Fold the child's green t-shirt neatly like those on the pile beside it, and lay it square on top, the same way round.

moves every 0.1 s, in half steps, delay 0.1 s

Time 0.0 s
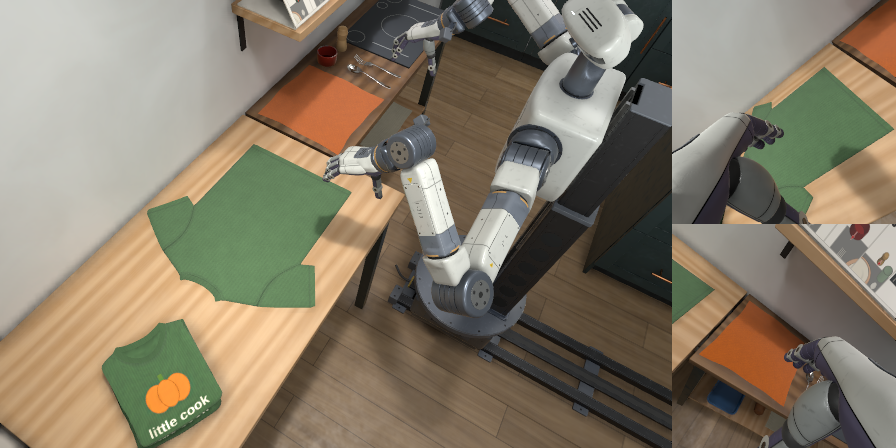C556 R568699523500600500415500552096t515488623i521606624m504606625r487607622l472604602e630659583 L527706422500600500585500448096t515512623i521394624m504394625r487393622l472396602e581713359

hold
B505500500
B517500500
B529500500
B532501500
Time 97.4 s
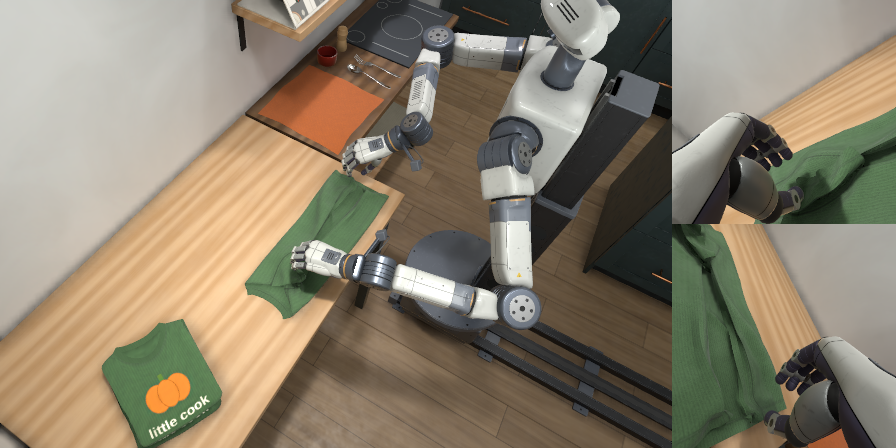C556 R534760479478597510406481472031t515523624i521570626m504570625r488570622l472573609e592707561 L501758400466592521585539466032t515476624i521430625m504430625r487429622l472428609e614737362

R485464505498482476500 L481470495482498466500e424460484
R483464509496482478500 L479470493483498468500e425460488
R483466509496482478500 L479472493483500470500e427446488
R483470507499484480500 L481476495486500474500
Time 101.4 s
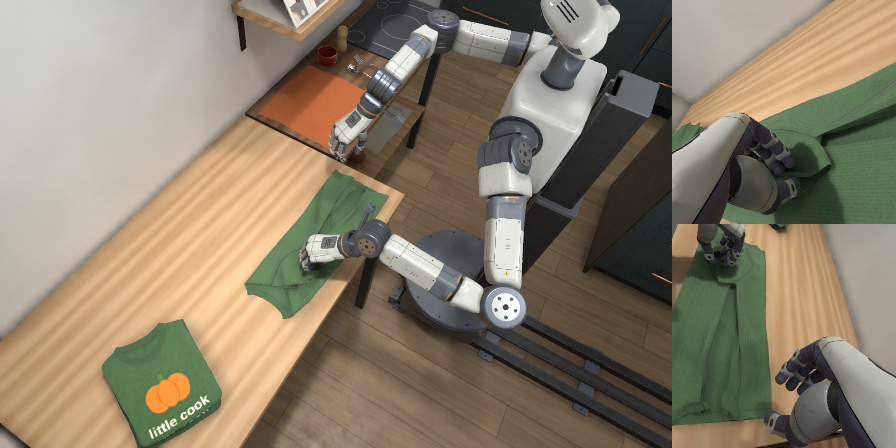C556 R528747481507600505414508449031t515523624i521570626m504570625r488570622l472573609e591698561 L508771408487599503597514480010t515466624i521441625m504441626r487440622l472438609e610734360

L523502492e529526513
L519500495e524522512
L513488494500500498500e511508504
L509476494499502494500e496504503
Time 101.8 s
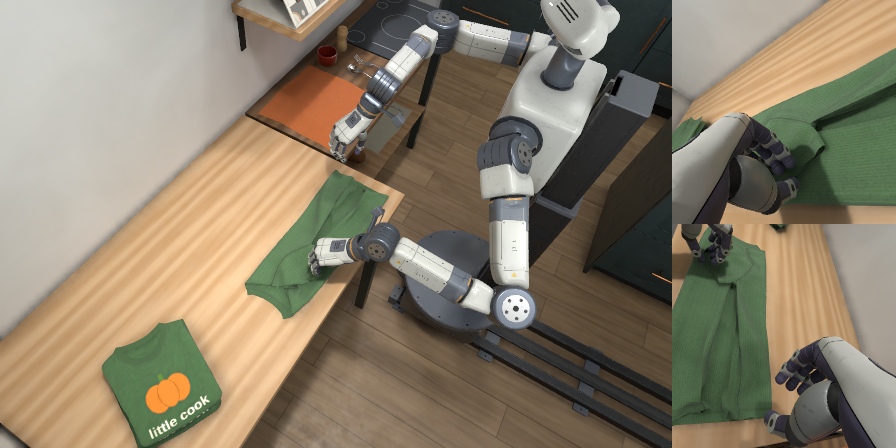C556 R528747481507600505414508449031t515523624i521570626m504570625r488570622l472573609e591699561 L513771406487599503597514480010t515466624i521441625m504441626r487440622l472438609e617738362

L507464493498504490500e486506502
L505458491498504488500e477496498
L498454488496504488500
L490452488496506488500
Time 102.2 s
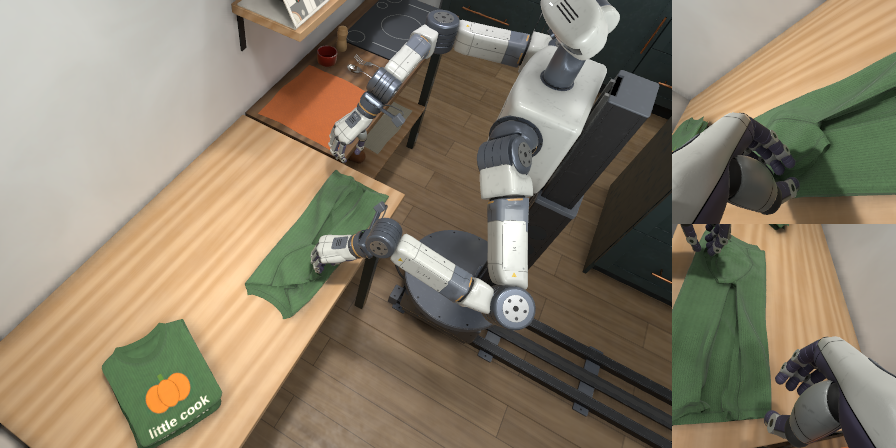C556 R528747481507600505414508449031t515523624i521570626m504570625r488570622l472573609e591699561 L515765404492600502597508478010t515466624i521441625m504441626r487440622l472438609e614738363

L480452487496506487500
L471454487498504486500
R500500500 L467458487498504488500
L466464489498504490500
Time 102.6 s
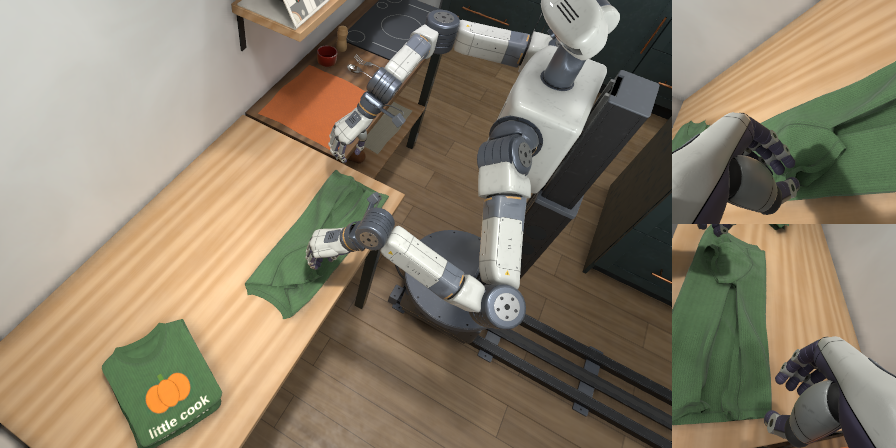C556 R528747481506600505414508449031t515523624i521570626m504570625r488570622l472573609e591699561 L511754401502600500597498474010t515466624i521441625m504441626r487440622l472438609e602730359

L468468491496504490500
L474476492497504492500
L485486494
hold
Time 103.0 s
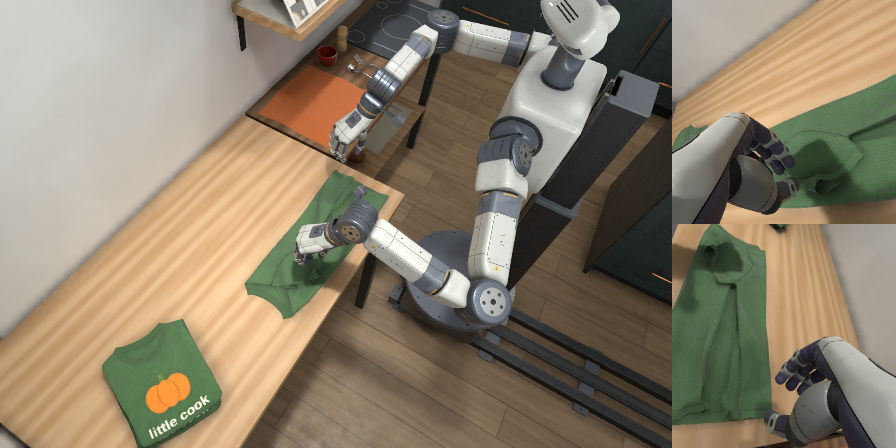C556 R528747481507600505414508449031t515523624i521570626m504570625r488570622l472573609e591698561 L505748399508600497595491472010t515466624i521441625m504441626r487440622l472438609e594724359

L500500500
hold
hold
hold
hold
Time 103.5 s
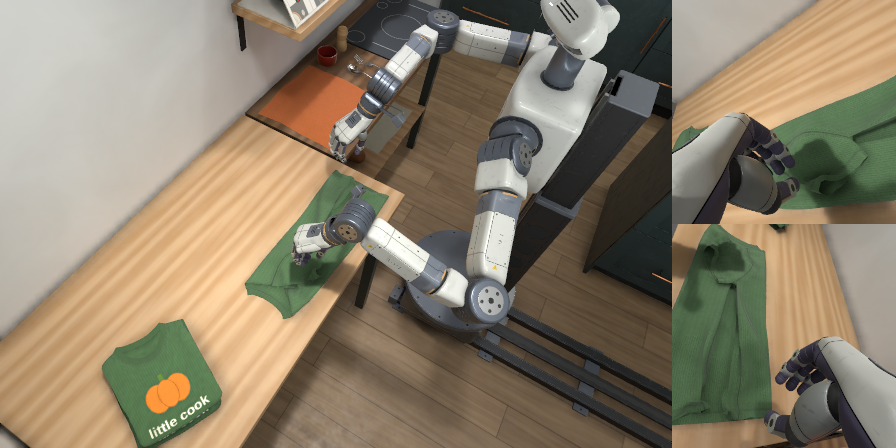C556 R528747481507600505414508449031t515523624i521570626m504570625r488570622l472573609e591699561 L505748399508600497595491472010t515466624i521441625m504441626r487440622l472438609e594724359

L498500502
R501500504 L497500505 B500500502
R499500508500502498500 L495500507500502500500 B500500504
R500500510 L494500511 B500500505
R500500512500502500500 L492500515500502500500 B500500506
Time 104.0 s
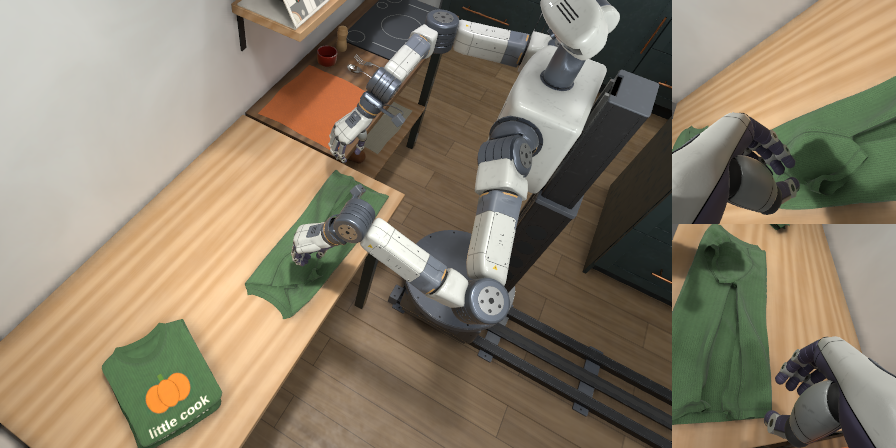C556 R528747481507600505414509449031t515523624i521570626m504570625r488570622l472573609e591699561 L505748399508600497595491472010t515466624i521441625m504441626r487440622l472438609e594724359

R500500514500504500500 L491500518500504500500 B500500508
R501500518500504500500 L491500520 B500500510
R501500520500504500500 L488500522500504500500 B500500511
R502500522500504500500 L486500527500506500500 B500500512
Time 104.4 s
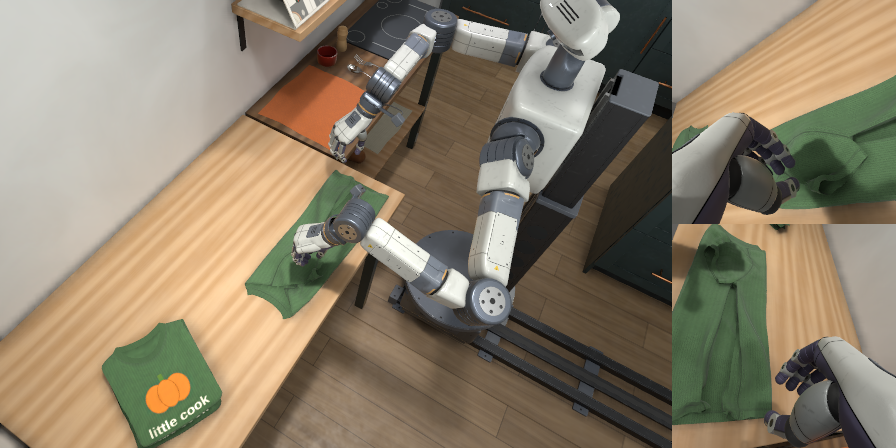C556 R528747481507600505414508449031t515523624i521570626m504570625r488570622l472573609e590698562 L505748399508600497596491472010t515466624i521441625m504441626r487440622l472438609e594722357

R500500524500506500500 L485500529500506500500 B500500513
R500500526500506500500 L485500531500506500500 B500500514
R501500530500506500500 L483500533500506500500e474472500 B500500515
R501500532500508500500 L482500537500506500500 B500500517
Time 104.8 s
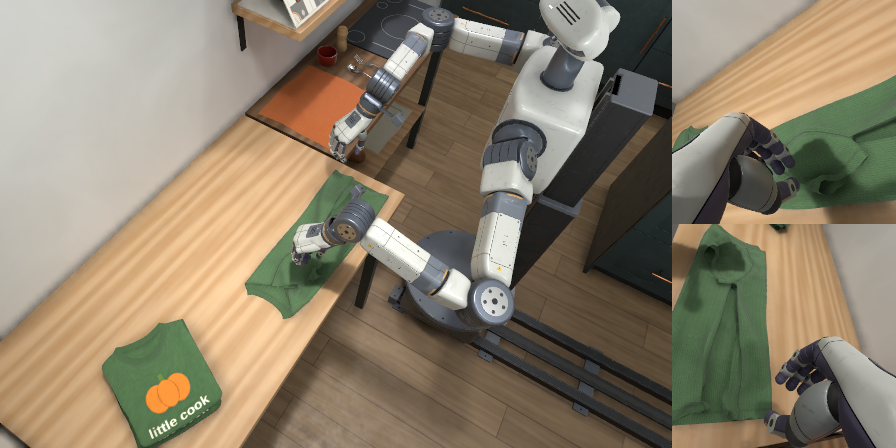C556 R528747481507600504414508449031t515523624i521570626m504570625r488570622l472573609e588698563 L505748399508600497595491471010t515466624i521441625m504441626r487440622l472438609e593719355

R502500534500508500500 L481500542502508500500 B500500518
R502500534500508500500 L479500542502508500500 B500500519
R502500536500508500500 L479500544500508500500 B500500520
R502500538500508500500 L479500546500508500500 B500500521
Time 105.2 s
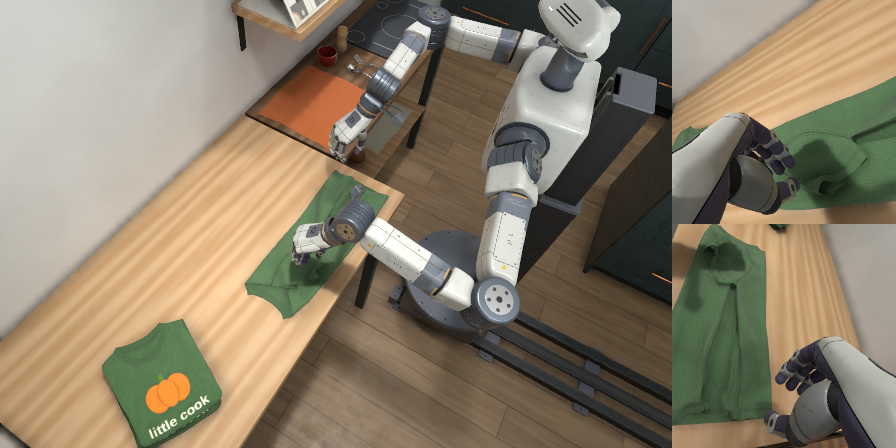C556 R528747481507600504414508450031t515523624i521570626m504570625r488570622l472573609e585698565 L505748399509600498595491472010t515466624i521441625m504441626r487440622l472438609e594713352

R503500540502508500500 L478498548500510500500 B500500521
R503500542500510500500 L476500549500510500500 B500500522
R501500542500510500500 L474500551500510500500 B500500523
R501500544500510500500 L474500551500508500500 B500500524
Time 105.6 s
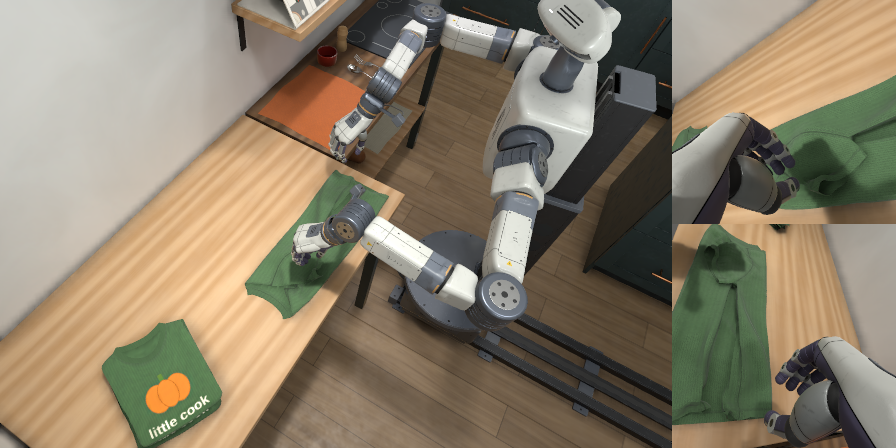C556 R528747481507600504414508449031t515523624i521570626m504570625r488570622l472573609e581698567 L505748399509600497595491471010t515466624i521441625m504441626r487440622l472438609e593702349

R501500544500510500500 L474500553500508500500 B500500524
R504500546500510500500 L474500553500510500500 B500500524
R504500546500510500500 L475500555500510502500 B500500525
R502500546500510500500 L473500555500510502500 B500500525
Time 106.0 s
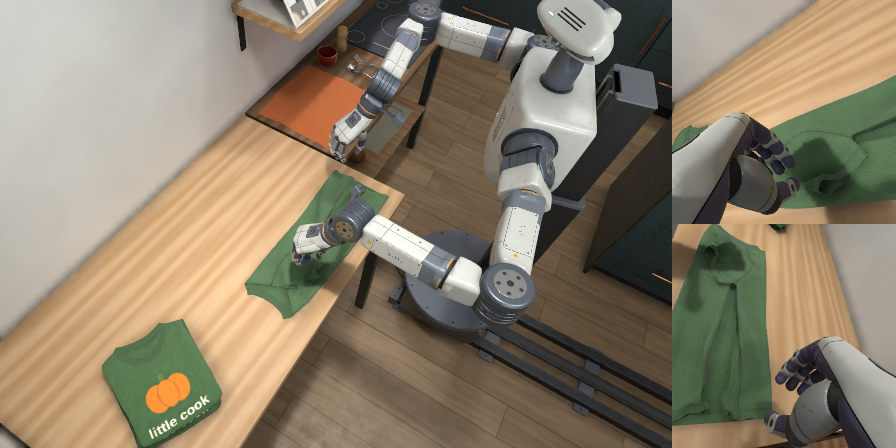C556 R529747481507600504414508449031t515523624i521570626m504570625r488570622l472573609e579697569 L505748399509600497595491472010t515466624i521441625m504441626r487440622l472438609e593694348

R502500546500510500500 L473500555500510500500 B500500525
R502500546500510500500 L473500555500510500500 B500500525
R502500546500510500500 L473500555500510500500e452470528 B500500525
R502500546500510500500 L475500555500510500500 B500500525
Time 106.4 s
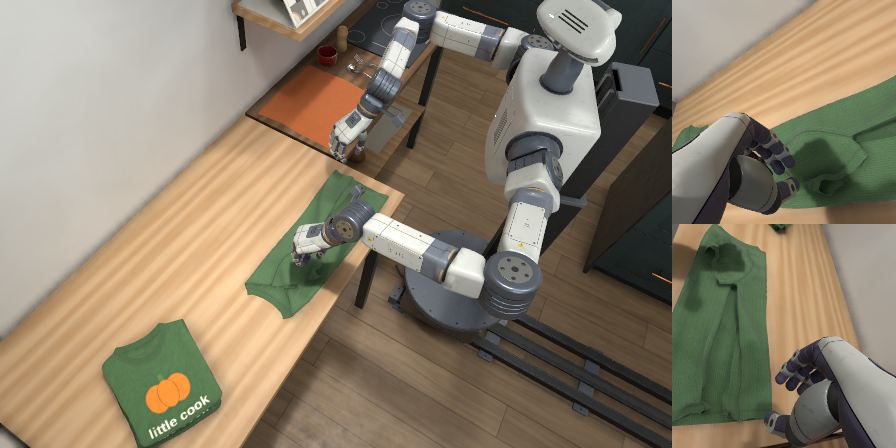C556 R528747481506600504414508449031t515523624i521570626m504570625r488570622l472573609e575697570 L505748399509600497596491472010t515466624i521441625m504441626r487440622l472438609e592685349

R504500546502510500500 L475500555502512500500 B500500525
R503500544502510500500 L473500555500512500500 B500500524
R503500544500510498500 L474500553500510500500 B500500524
R501500544500510498500 L474500553500508500500 B500500524
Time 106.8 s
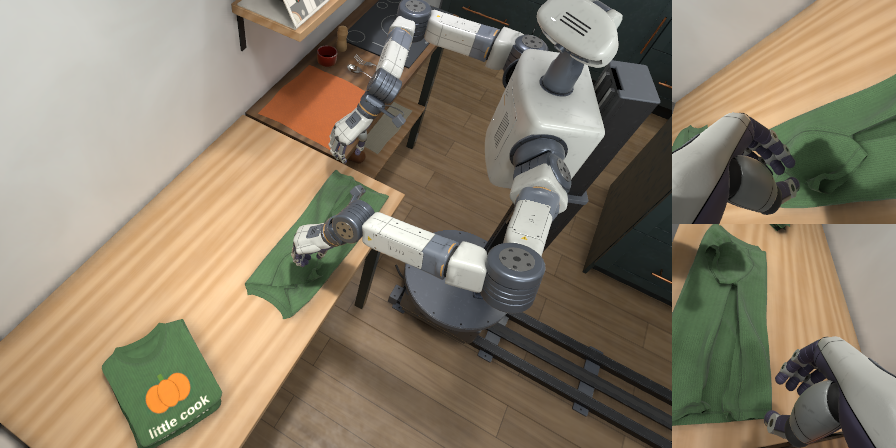C556 R528747481507600505414508449031t515523624i521570626m504570625r488570622l472573609e570697571 L505748399509600497595491472010t515466624i521441625m504441626r487440622l472438609e592678350

R501500542500510500500 L476500549500508500500 B500500523
R501500542500510500500 L474498551500510502500 B500500522
R503500540500508500500 L476500549500510502500 B500500522
R502500538500508500500 L477500546500508500500 B500500521
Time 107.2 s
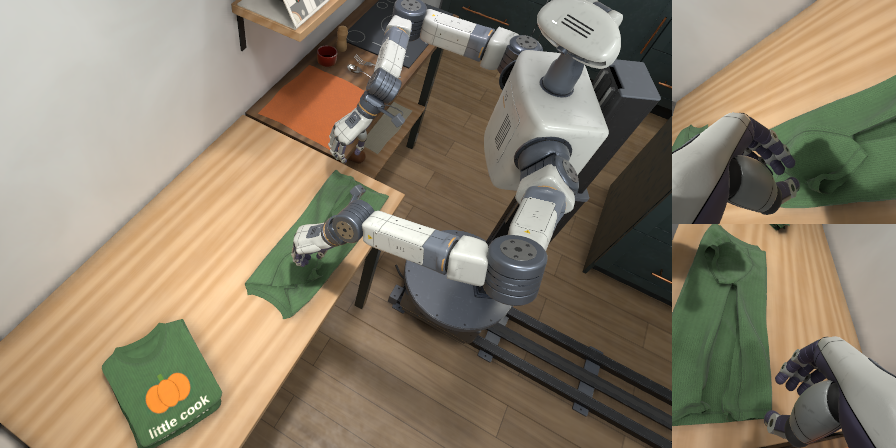C556 R528747481507600505414508449031t515523624i521570626m504570625r488570622l472573609e567697572 L505748399508600497596491472010t515466624i521441625m504441626r487440622l472438609e592675352

R502500536500508500500 L479500544500508500500 B500500520
R500500536500508500500 L479500542500508500500 B500500519
R502500534500508500500 L481500542500508500500 B500500519
R501500532500508500500 L482500537500508500500 B500500518
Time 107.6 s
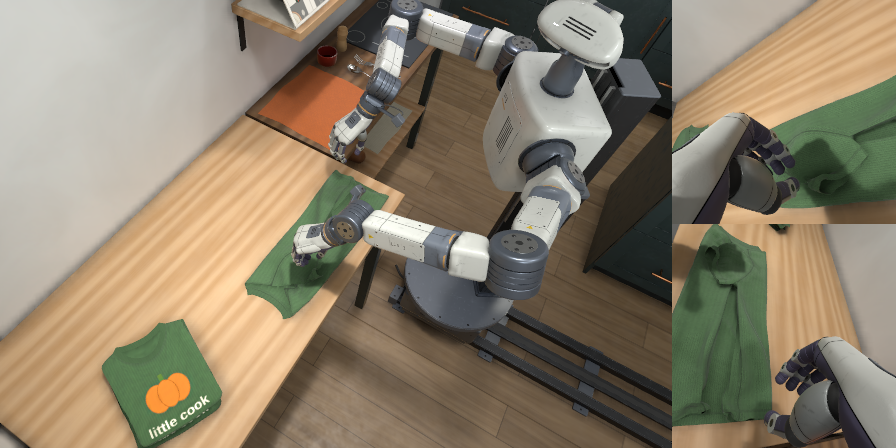C556 R528747481507600504414508449031t515523624i521570626m504570625r488570622l472573609e566697573 L505748399509600497596491472010t515466624i521441625m504441626r487440622l472438609e592673353

R501500530500506500500 L481500534500506500500 B500500516
R503500528500506500500 L483500533500506500500 B500500514
R502500526500506500500 L485500531500506500500 B500500513
R500500524500506500500 L486500527 B500500513
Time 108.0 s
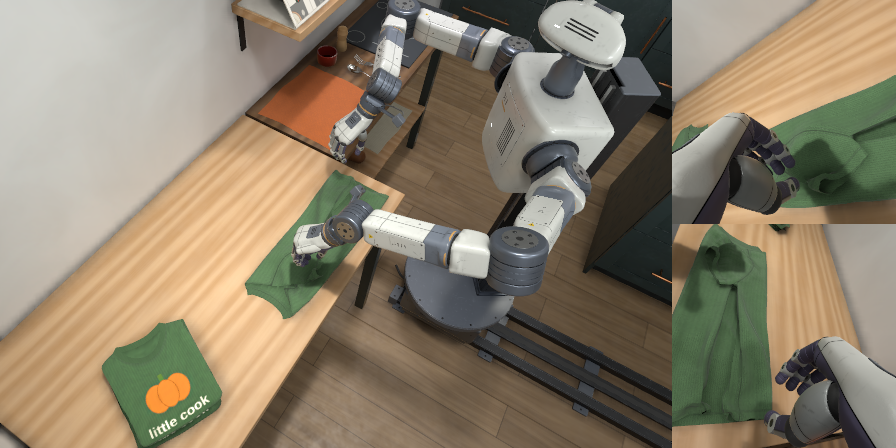C556 R529747481507600504414508449031t515523624i521570626m504570625r488570622l472573609e563697573 L505748399509600497595491472010t515466624i521441625m504441626r487440622l472438609e592672355

R499500520 L488500524500504500500 B500500512
R501500516500504500500 L489500522502504500500 B500500510
R500500514 L491500518502504500500 B500500508
R500500512500502500500 L492500515500504500500 B500500507
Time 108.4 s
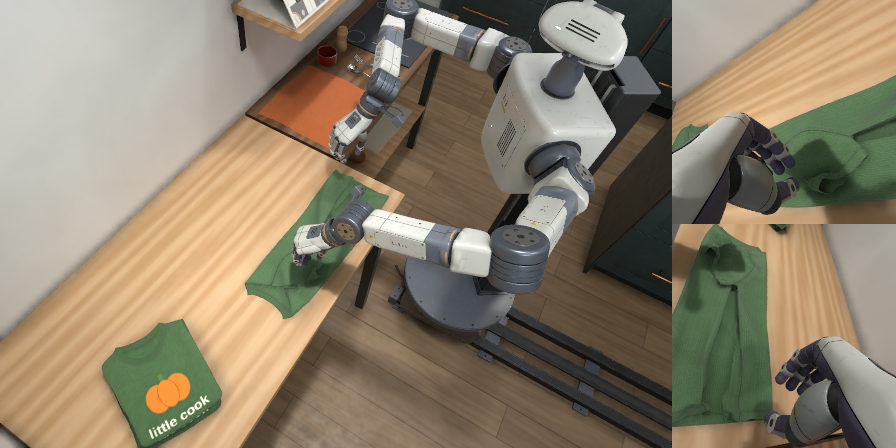C556 R528747481507600504414508449031t515523624i521570626m504570625r488570622l472573609e562697574 L505748399509600498596491472010t515466624i521441625m504441626r487440622l472438609e593672355

R500500510500502500500 L494500513 B500500506
R501500508 L495500509 B500500504
R501500506 L497500505 B500500502
hold
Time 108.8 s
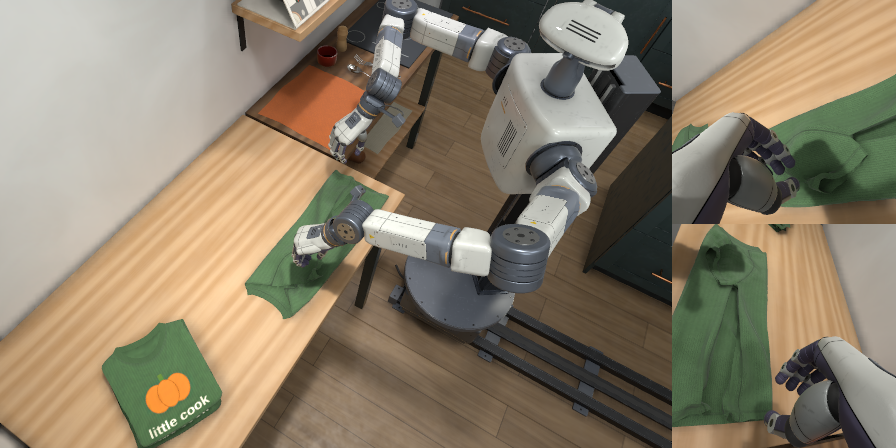C556 R528747481507600504414508449031t515523624i521570626m504570625r488570622l472573609e561697574 L505748399509600498596491472010t515466624i521441625m504441626r487440622l472438609e593672356

hold
L500500500
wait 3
L501498496500498500500
L504496489500494500500
L507494481502490500500
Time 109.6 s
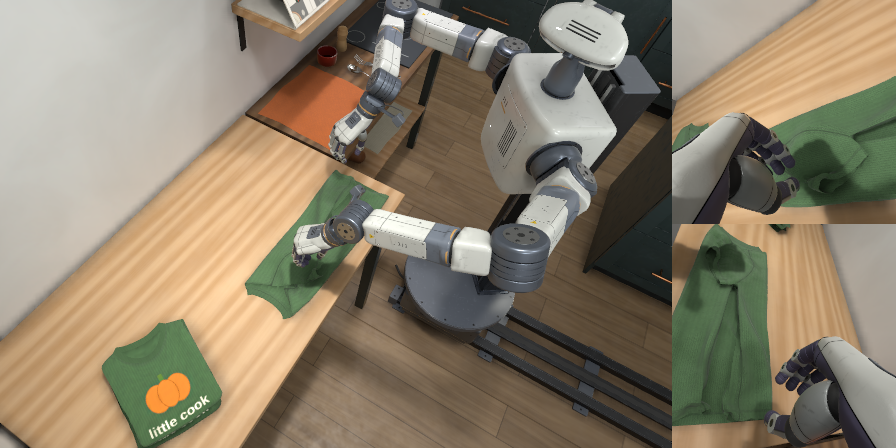C556 R528747481507600504415508449031t515523624i521570626m504570625r488570622l472573609e562697574 L505748398509600498596491473010t515466624i521441625m504441626r487440622l472438609e593672356

L510490472502486498500
L514488463502482498500
L519486454504476497500e530484485
L524484447506470497500e536484482
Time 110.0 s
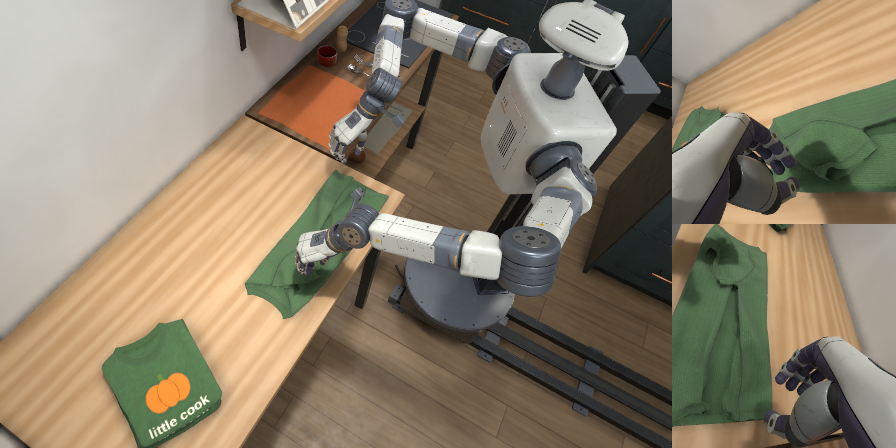C556 R528747481507600504415508449031t515523624i521570626m504570625r488570622l472573609e562697574 L507746392510599500598490484010t515466624i521441625m504441626r487440622l472438609e596671354

L529482440506466497500e541482481
L534484436508462497500e547484478
L537484433510460498500e553486477
L541484432512456500500e559490474
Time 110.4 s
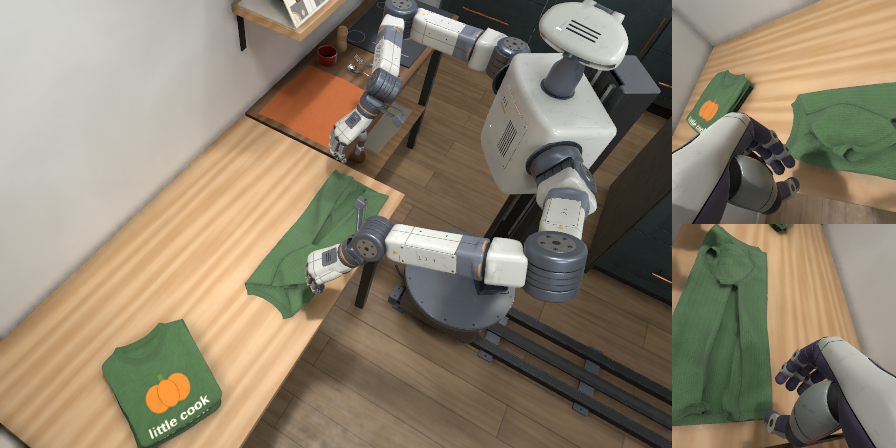C556 R528747481507600504415508449031t515523624i521570626m504570625r488570622l472573609e562697574 L514742380511599508599488509010t515466624i521441625m504441626r487440622l472438609e605667350

L541484432515454504500e562496473
L533484432516458510500e566500473
L519482432516466524500e569508474
L500476439514478538500e569514474
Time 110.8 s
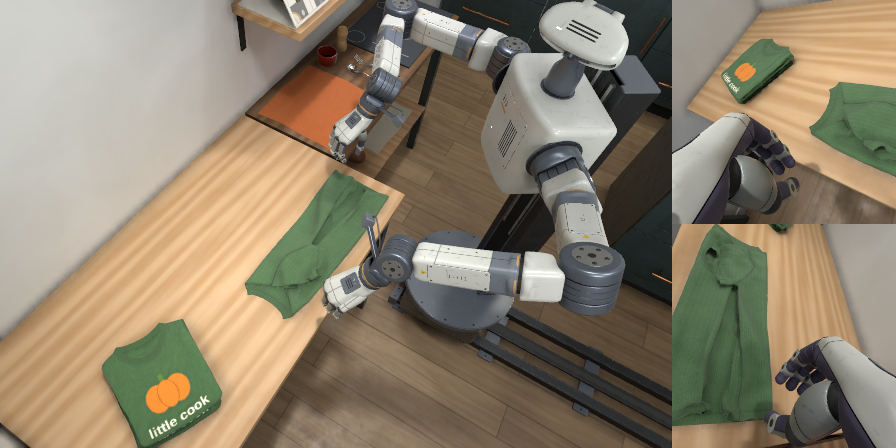C556 R528747481507600504415508449031t515523624i521570626m504570625r488570622l472573609e562697574 L520738365498597523592493539010t515466624i521441625m504441626r487440622l472438609e622667342

L488472455514494546500e563520477
L485468468510506549500e556524481
L492468479510510549500e556532481
L507476483512510547500e560540480
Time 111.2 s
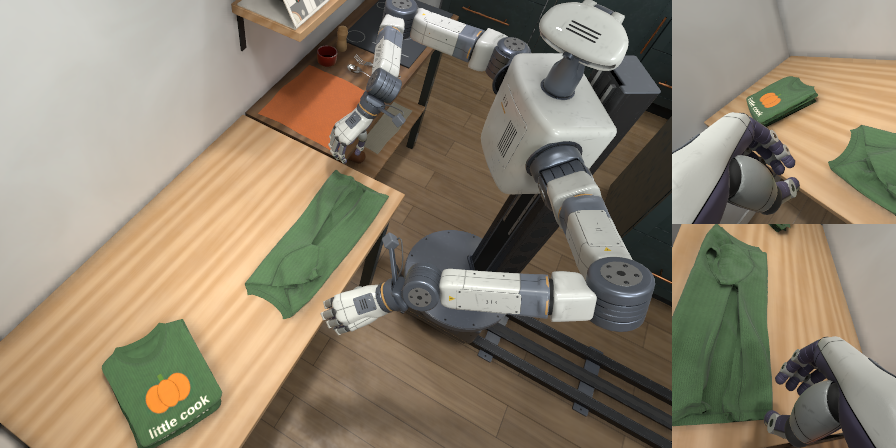C556 R528747481507600504415508449031t515523624i521570626m504570625r488570622l472573609e562697574 L517733358469590530590517540010t515466624i521441625m504441626r487440622l472438609e631670339

L524494484516506538500e560546482
L534516484520500523500e554552485
L535534490522496511500e547554488
L530544499520492501500
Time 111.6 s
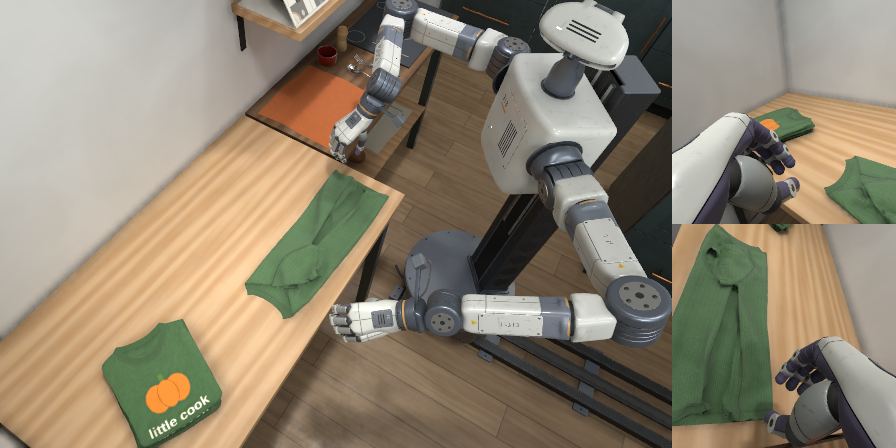C556 R529747481507600504415508449031t515523624i521570626m504570625r488570622l472573609e562697574 L522733355451576543585532542010t515466624i521441625m504441626r487440622l472438609e645682335

L524550508519490493500
L515548518516490487500e515566493
L509550531513492482500e506570497
L502544548511496480500e491570497
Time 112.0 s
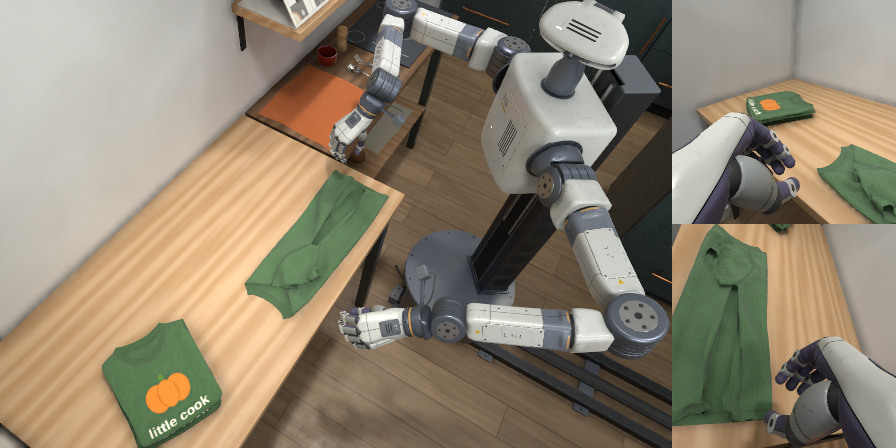C556 R528747481507600504415508449031t515523624i521570626m504570625r488570622l472573609e562697574 L526742358452573548584521550010t515466624i521441625m504441626r487440622l472438609e649692333

L500544559509498478500e482564501
L494530572507502481500e468562505
L493526582505506479500e461560507
L492518588503510479500e451552508
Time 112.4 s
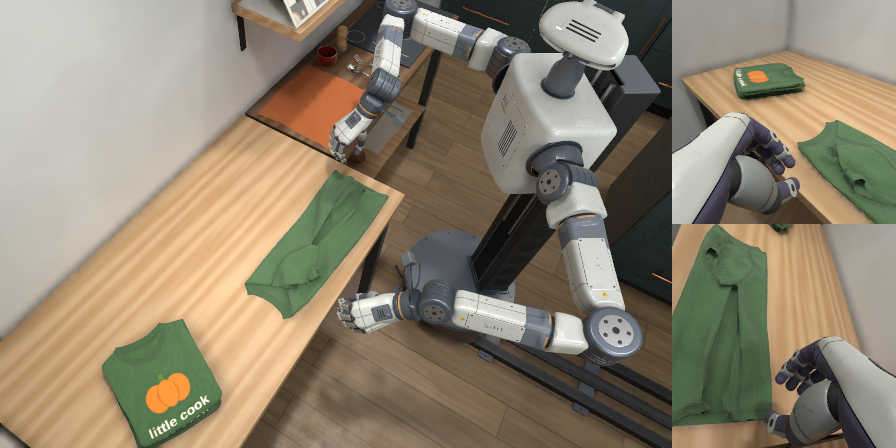C556 R528747481507600504415508449031t515523624i521570626m504570625r488570622l472573609e562697574 L526751373465577553586504551010t515466624i521441625m504441626r487440622l472438609e643709334

L491510593499514482500e443546512
L492502597495516485500e439534512
L494496596491516485500e434526515
L497490592489516486500e428518518
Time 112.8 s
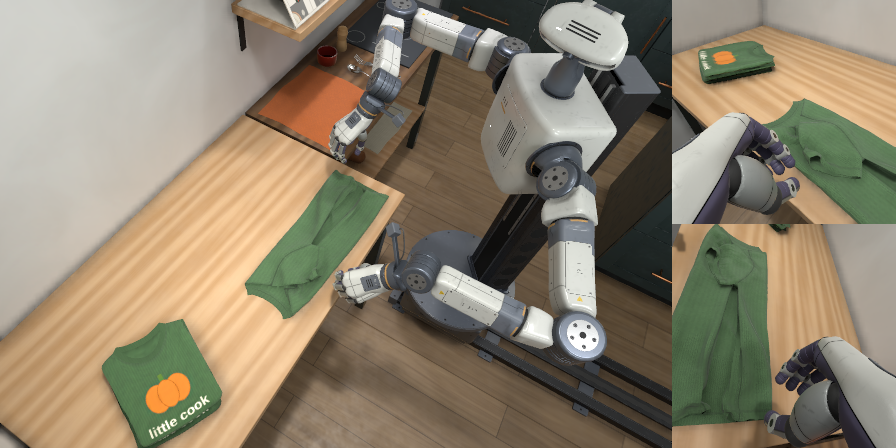C556 R528747481507600504415508449031t515523624i521570626m504570625r488570622l472573609e562697574 L525752393480582553591495542010t515466624i521441625m504441626r487440622l472438609e630716337

L501484589486518486500e428508518
L504482583484518489500e428500520
L506478574480518491500e431494522
L509476565479516493500e435486521
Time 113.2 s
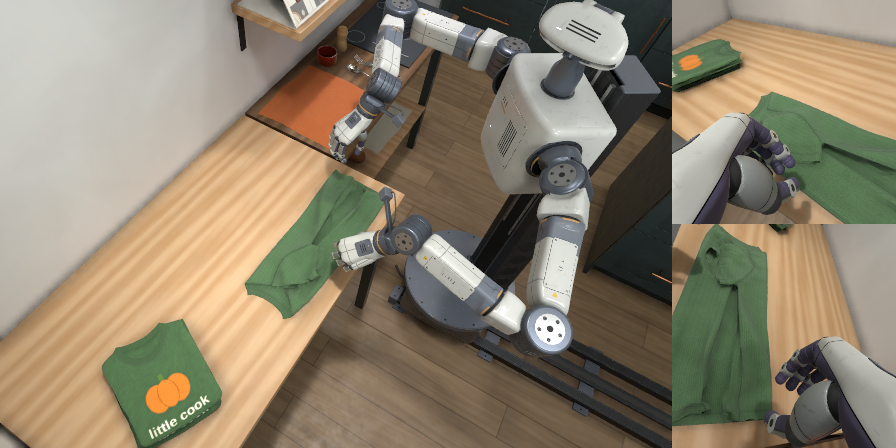C556 R528747481507600504415508449031t515523624i521570626m504570625r488570622l472573609e562697574 L526748410493589545595491531010t515466624i521441625m504441626r487440622l472438609e616717341

L510474559479516493500e439478520
L511474551477514496500e439474524
L511474543475512498500e445472523
L510474537475510498500e451470520
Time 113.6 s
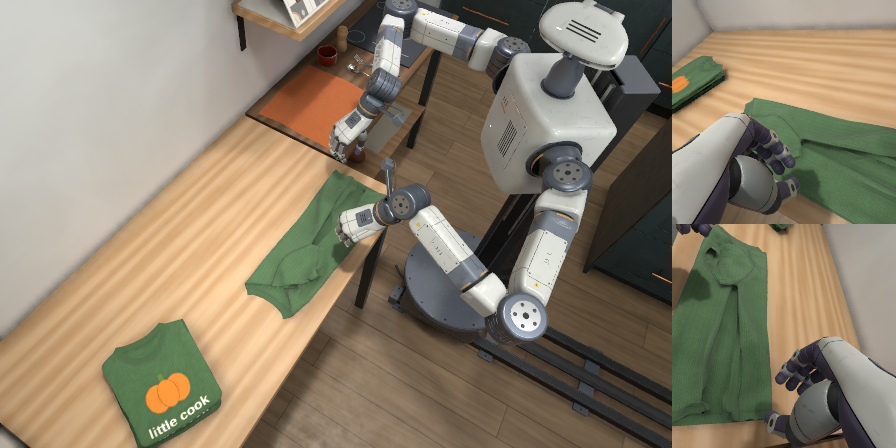C556 R528747481507600504415508449031t515523624i521570626m504570625r488570622l472573609e562697574 L529743420500596530597493523010t515466624i521441625m504441626r487440622l472438609e603712346

L511476531477510498500e455468522
L510476525478508500500e461470521
L511478518478506500500e466470518
L509480515480506501500e470470517
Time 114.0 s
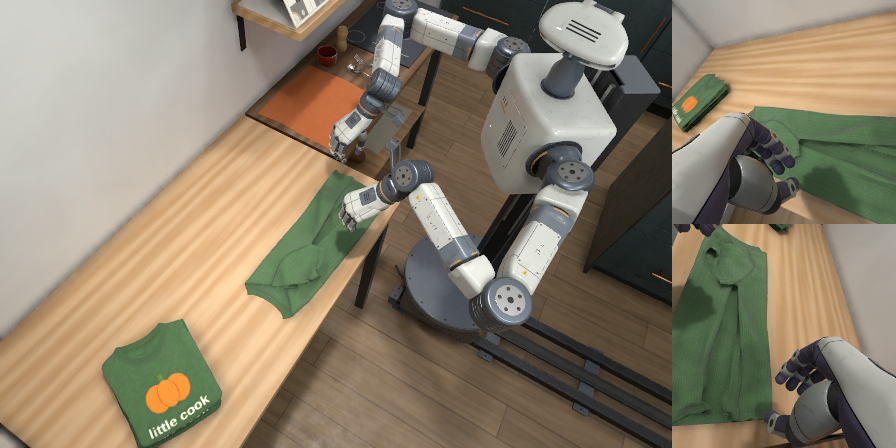C556 R528747481507600504415508449031t515523624i521570626m504570625r488570622l472573609e562697574 L531738424501599514598496518010t515466624i521441625m504441626r487440622l472438609e595706350

L508484511484506501500e478472514
L506484509486504500500e480476513
L505486505488502502500e486478511
L505490503490502502500
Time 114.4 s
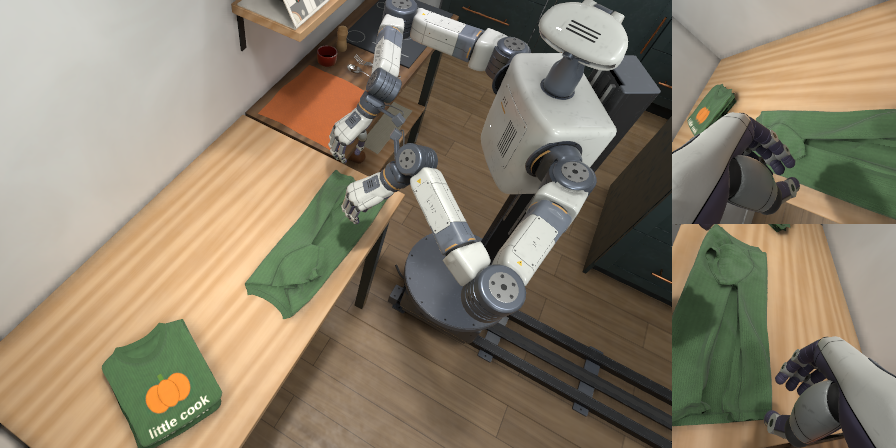C556 R528747481507600504415508449031t515523624i521570626m504570625r488570622l472573609e562697574 L533735426500600503599499516010t515466624i521441625m504441626r487440622l472438609e591700353

L502494502
L500498502498500500500
L500500500
hold
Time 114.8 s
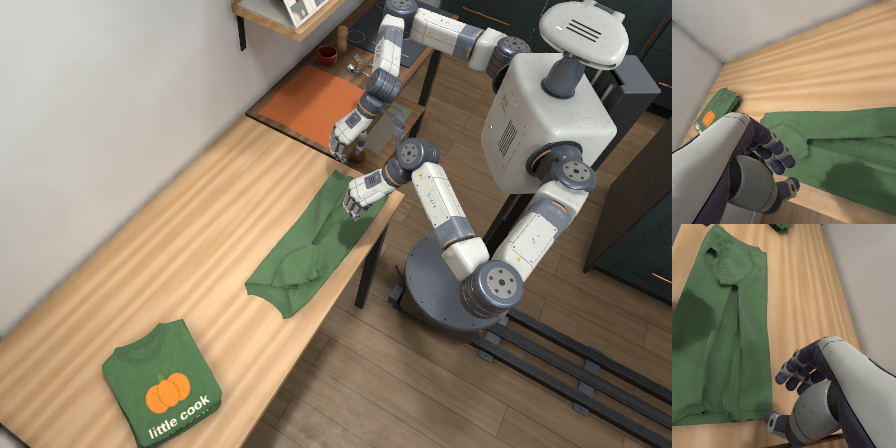C556 R528747481507600504415508449031t515523624i521570626m504570625r488570622l472573609e562697574 L533735426500600500599500515010t515466624i521441625m504441626r487440622l472438609e590700354

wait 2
R500500502 L498500502 B500500501
R499500506500502500500 L497500505500502500500 B500500503
R500500510 L495500509 B500500505
R500500512500502500500 L496500511500502500500 B500500506
R500500514500504500500 L494500515500504500500 B500500508
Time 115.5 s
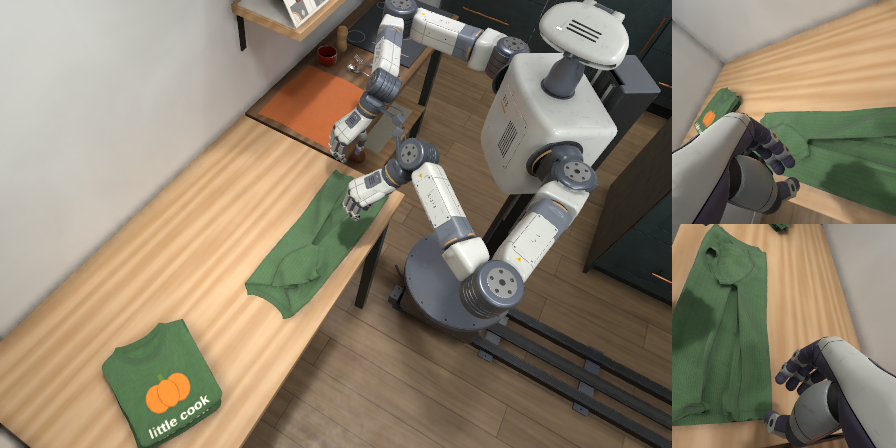C556 R528747481507600504415508449031t515523624i521570626m504570625r488570622l472573609e561697574 L533735426500600500599500515010t515466624i521441625m504441626r487440622l472438609e590700354

R501500518 L493500517 B500500510
R501500520500504500500 L493500519500504500500 B500500511
R502500522500506500500 L491500522500506500500 B500500512
R500500526500506500500 L490500526500506500500 B500500514
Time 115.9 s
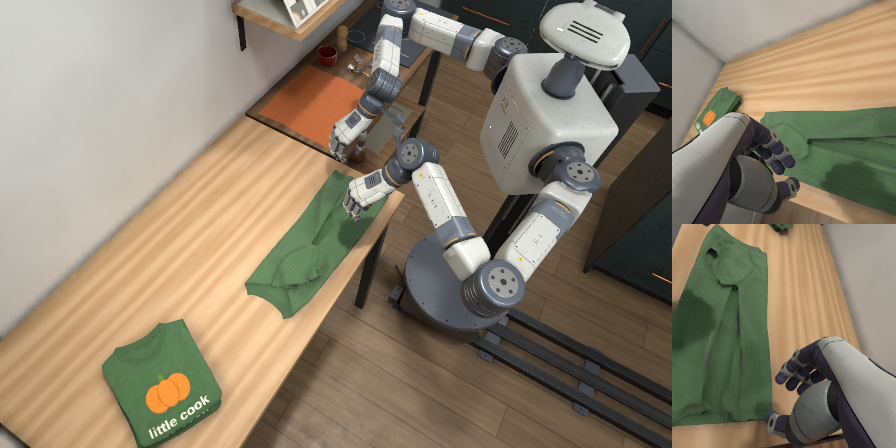C556 R528747481507600504414508449031t515523624i521570626m504570625r488570622l472573609e560697574 L533735426500600500599500515010t515466624i521441625m504441626r487440622l472438609e591700354

R501500530500506500500 L489500528500506500500 B500500516
R501500532500506500500 L489500530500508500500 B500500517
R502500534500508500500 L487500531500508500500 B500500518
R502500534500508500500 L488500535500508500500 B500500519
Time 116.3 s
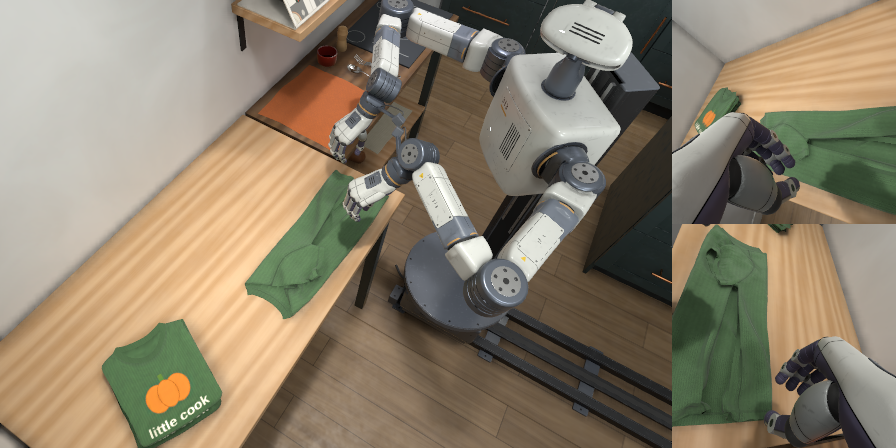C556 R528747481506600504415508449031t515523624i521570626m504570625r488570622l472573609e558697575 L533735426500600500599500515010t515466624i521441625m504441626r487440622l472438609e593700355

R502500536500508500500 L486500537500508500500 B500500520
R502500538500508500500 L484500539500508500500e474494525 B500500521
R501500540500510500500 L484500539500508500500 B500500522
R503500542500510500500 L485498541500510500500 B500500523
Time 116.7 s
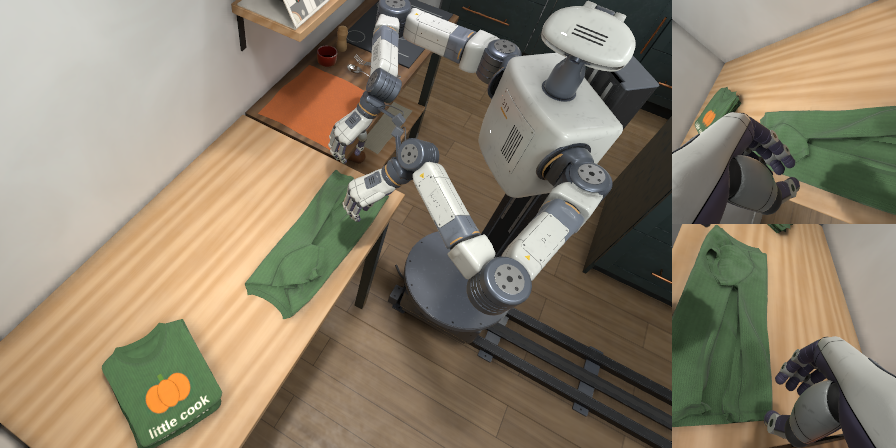C556 R528747481506600504415508448031t515523624i521570626m504570625r488570622l472573609e557697575 L533735426500600500599500515010t515466624i521441625m504441626r487440622l472438609e595700356

R501500544502510500500 L485500541500510500500 B500500524
R501500544502510500500 L483500543500510500500 B500500524
R501500544500510500500 L483500543500510500500 B500500524
R502500546500510500500 L483500543500510500500 B500500525
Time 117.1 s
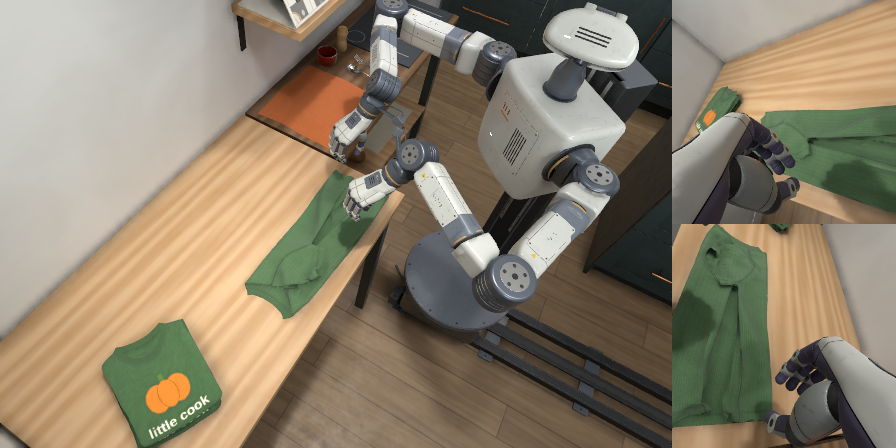C556 R528747480506600505414508449031t515523624i521570626m504570625r488570622l472573609e555697574 L533734426500600500599500515010t515466624i521441625m504441626r487440622l472438609e597700357

R502500546500510500500 L483500543500510502500 B500500525
R503500544500510500500 L483500543500510502500 B500500525
R503500544500510500500 L483500545500510500500e474492527 B500500525
R502500546500510500500 L483500543500510500500 B500500524
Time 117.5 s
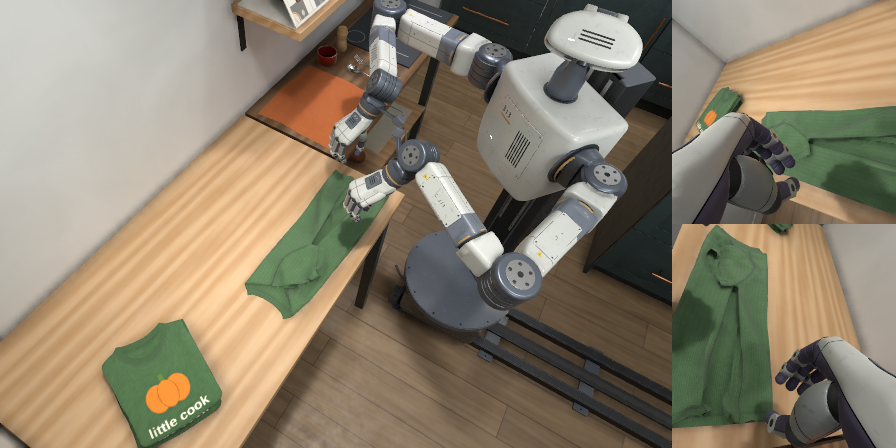C556 R528747480506600504415508448031t515523624i521570626m504570625r488570622l472573609e553698574 L533735425500600500599500516010t515466624i521441625m504441626r487440622l472438609e601699359

R502500546500510500500 L483500543500510500500 B500500524
R501500544500510500500 L483500543500510500500 B500500524
R503500542500510500500 L485500541500510500500 B500500523
R501500542500510500500 L484500539500510500500 B500500523
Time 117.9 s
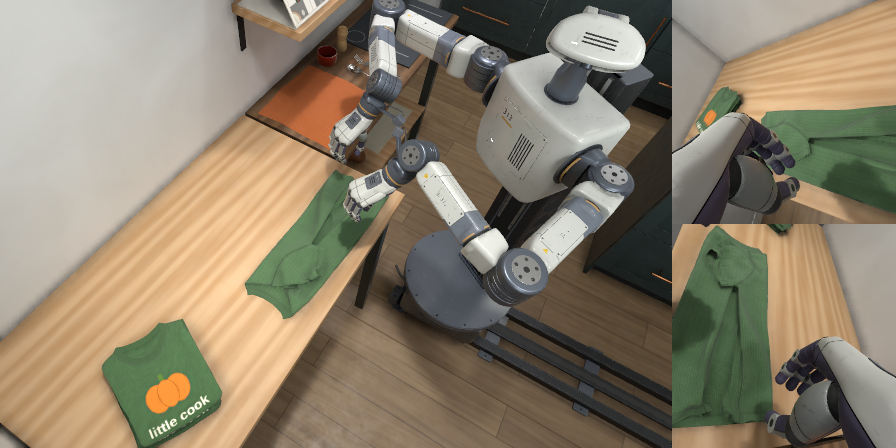C556 R528747480506600504415507449031t515523624i521570626m504570625r488570622l472573609e553698575 L533735425500600500599500516010t515466624i521441625m504441626r487440622l472438609e604699361

R501500540500508500500 L484500539500508500500 B500500522
R502500538500508500500 L484500539502508500500 B500500521
R502500536502508498500 L486500537500508500500 B500500520
R502500534502508500500 L487500533500508500500 B500500519
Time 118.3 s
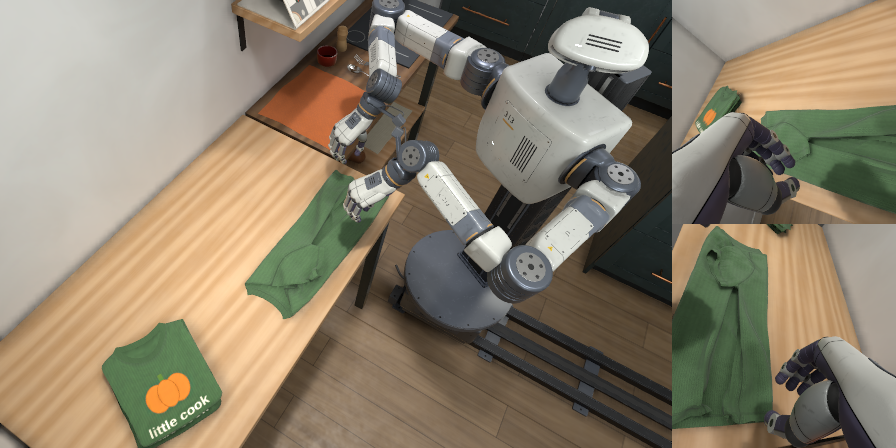C556 R528747480507600504415508448031t515523624i521570626m504570625r488570622l472573609e552698574 L533735425501600500599499516010t515466624i521441625m504441626r487440622l472438609e607699363

R501500532500506500500 L487500531500508502500 B500500518
R501502530500506500500 L489500528500506502500 B500500516
R501500528500506500500 L490498528500506500500 B500500515
R500500526500506500500 L490500526500506500500e488494514 B500500514
